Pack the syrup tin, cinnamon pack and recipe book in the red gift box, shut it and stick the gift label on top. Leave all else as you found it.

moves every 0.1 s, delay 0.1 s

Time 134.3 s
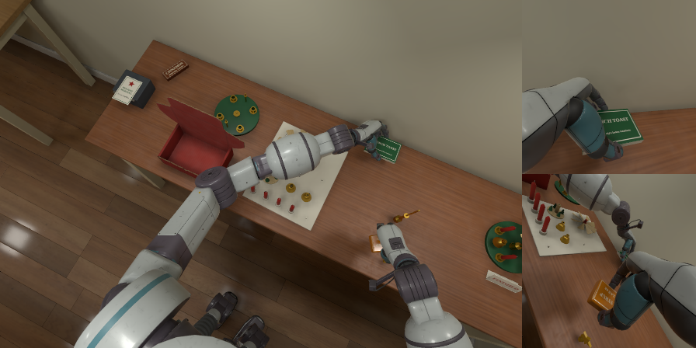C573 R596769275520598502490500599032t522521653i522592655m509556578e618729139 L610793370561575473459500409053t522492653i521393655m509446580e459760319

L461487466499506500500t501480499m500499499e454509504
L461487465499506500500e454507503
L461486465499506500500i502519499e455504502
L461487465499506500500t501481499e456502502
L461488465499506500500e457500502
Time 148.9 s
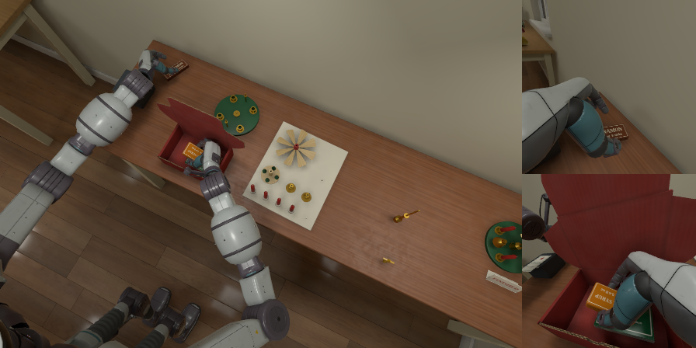C573 R435799363438573529542500591032t522521653i522591654m509556578e500771217 L400791461551575543564500423040t521483653i521400654m509446593e320762325

R501514501
R500512500
R500507500
hold
hold
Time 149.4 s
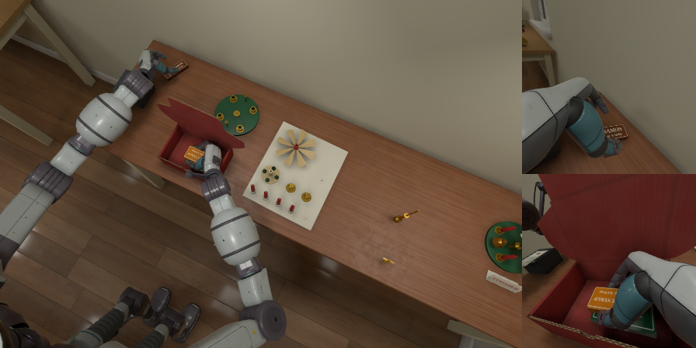C573 R435804364438573529543500590032t522521653i522591654m509556578e498774216 L400791461551575543564500423040t521483653i521400654m509446593e320762325

hold
R500502500t501510499i501491499
R500501500t499500500i500499500 L501502501
R501490499t500499500i500501500 L502509506
R502476499e510490503 L504518512
R504461499t501500500i500501500 L505523515
R506456495t500507499i500497500m500498515 L506524515
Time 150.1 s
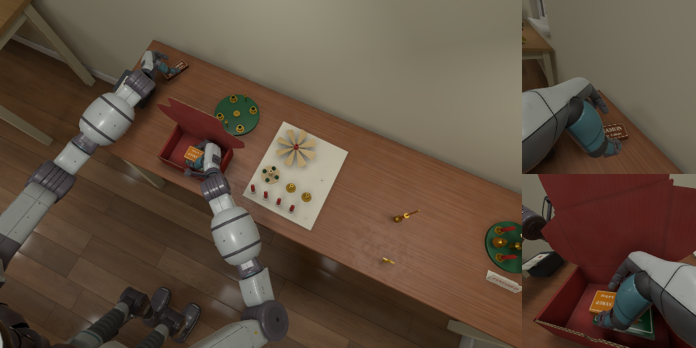C573 R435798363438573529543500590035t522519654i522593654m509556578e500772216 L401797464551575542564500423040t521483653i521400654m509446593e323761325

R510456486t500518497i501486498m500498512 L505520511
R518460478t499502500i499500500m499499512 L505516507
R531470474500501500500t499499501i499501501e527479474 L505512505
R542481473500502500500t500499501i500501501e528478466 L505513505
R549488474500503501500e527478462 L505513504
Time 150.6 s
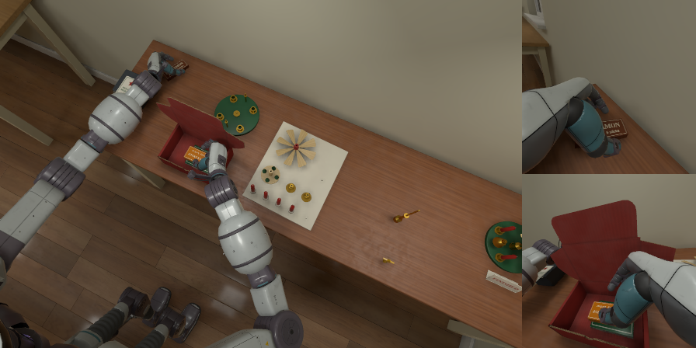C573 R445778354439573530544500590026t521526653i522590655m508554593e510764211 L403806469552575542564500423040t521483653i521400654m509446593e332759327

R550489475500503501500t500505500i500495500e525477462 L504513503
R549489475500503500500t500505500i500495500e523475462 L503507502
R549488474500503500500t500506499i500495499m500501499e522473463
R549488475499504500500t501516496i502484496m500500497e520472463
R549489476499504500500t500501500i500499500m500501500e518471464
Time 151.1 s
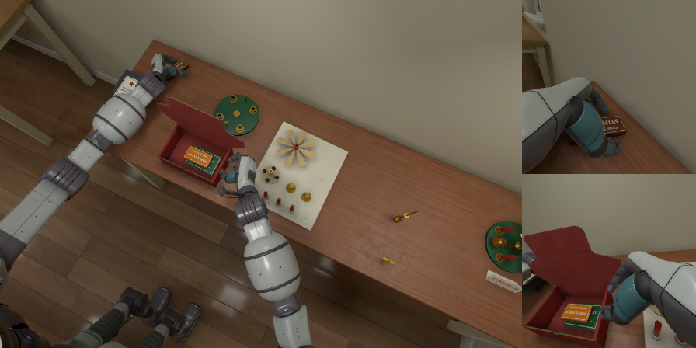C573 R471772340441573535550500587014t522534653i523582654m508554592e522751191 L405809470551574543564500423040t522483653i522400654m509446593e336758327

R547489477500503500500t500502500i500497500m501500500e516470466 Li500501500
R543492478500503500500t499493502i499507502m500500502e513472468 Lt499501500
R535491483 Li500501501
R525493488500501500500
R513498494499501500500 Lt498501500
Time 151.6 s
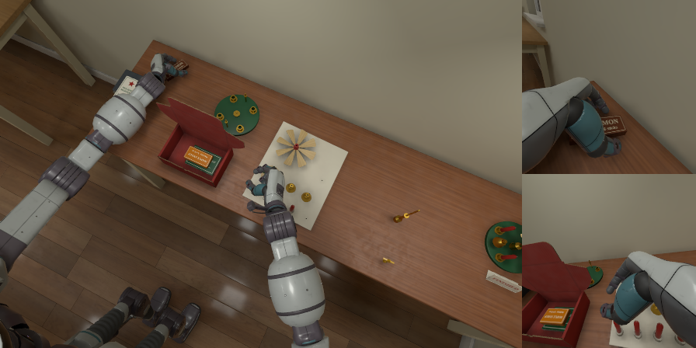C573 R493767329443573538555499584013t521535653i523581655m508554593e530737174 L405809470551574543564500423040t522484653i522400655m509446593e336758327

Li499500500
hold
hold
Lt498501501
hold
R500501501 Li499500499
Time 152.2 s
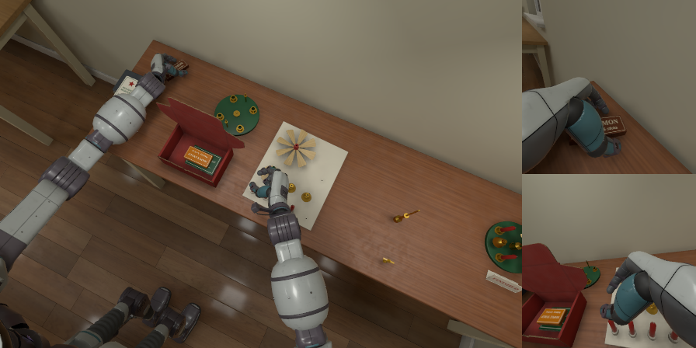C573 R495766328443573538555500583014t521534653i523582655m508554593e530735172 L405809470551574543564500423040t522484654i521401655m509446593e336758327

Lt498501500
hold
Lt498501499
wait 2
Lt499497500i500504501
Lt500493500i501507500
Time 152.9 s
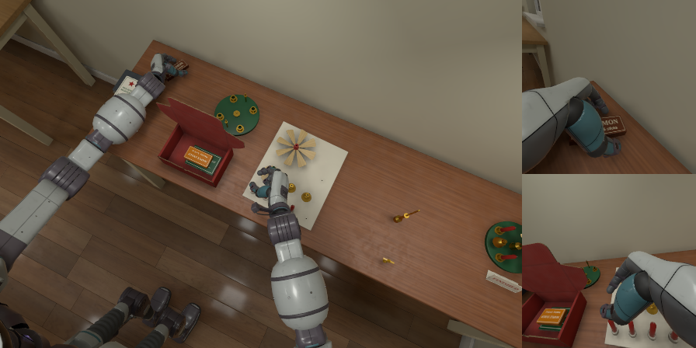C573 R495766328443573538555500583014t521534653i523582655m508554593e530735172 L405809470551574543564500423040t521484653i521400654m509446593e336758327

Lt500490500i501510500
Lt500489500i501512500
Lt499489500i501511500
Lt499491500i500504500
Lt499501500
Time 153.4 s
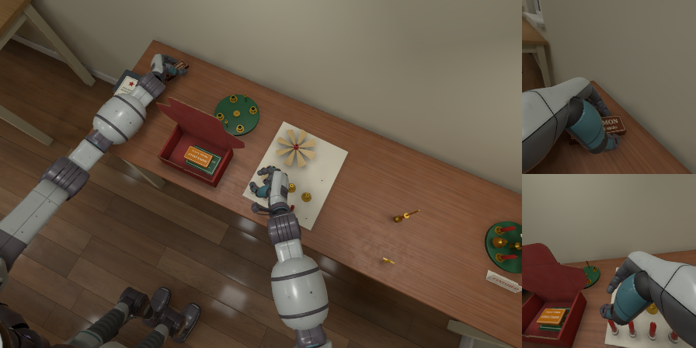C573 R495766328443573538555500583014t521534653i523582655m508554593e530735172 L405809470551574543564500423024t523473654i522412655m509446593e336758327

Lt499492498i501511498m500500499
Lt500482495i503522495m500501496
Lt501472492i504528491
L500497500t501473493i504526492m500500496
L500487500t501473493i504526492m500500496
L500473501t501476494i504523494m500500496
